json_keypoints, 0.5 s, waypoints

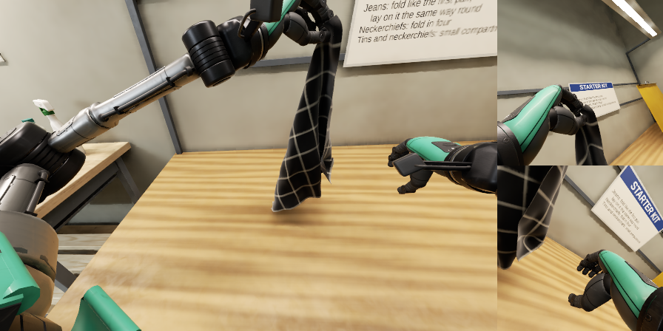R 576 -65 1037, 40 12 -91, 87 26 42, 50, tips 14 14 124, 21 79 125, 4 79 125, -13 80 121, -28 82 109. L 564 126 1307, 73 -56 -39, -51 -7 -86, 0, tips 15 -42 123, 21 -57 125, 4 -57 125, -13 -53 121, -28 -55 109. Base. Head 30 26. Camera 146 46 1295, 71 45 -55, 50 -87 -7
{"right": {"points": [527.8, -79.2, 1146.2, 545.3, -74.1, 1022.5, 606.3, -56.0, 1051.7], "thumb": [14.5, 14.2, 124.4], "index": [21.1, 79.2, 125.5], "middle": [3.7, 79.2, 125.3], "ring": [-12.9, 79.8, 121.4], "little": [-27.8, 81.8, 109.4]}, "left": {"points": [475.9, 193.6, 1353.0, 558.6, 125.5, 1298.0, 568.7, 126.8, 1315.2], "thumb": [15.4, -41.9, 122.8], "index": [20.8, -56.8, 124.6], "middle": [4.2, -57.1, 124.6], "ring": [-12.7, -53.0, 121.4], "little": [-27.7, -55.0, 109.2]}, "base": [0.0, 0.0, 0.000], "head": [0.525, 0.453]}

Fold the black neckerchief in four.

{"right": {"points": [528.0, -79.3, 1145.9, 545.4, -74.2, 1022.2, 606.5, -56.0, 1051.5], "thumb": [14.5, 14.0, 124.4], "index": [21.1, 79.4, 125.5], "ring": [-12.8, 79.9, 121.3], "little": [-27.8, 82.0, 109.3]}, "left": {"points": [458.0, 154.8, 1387.5, 544.8, 82.1, 1346.3, 554.6, 87.1, 1363.2], "thumb": [15.5, -45.7, 121.6], "index": [20.6, -53.8, 123.6], "middle": [4.3, -57.2, 124.6]}, "base": [0.0, 0.1, 0.000], "head": [0.522, 0.453]}
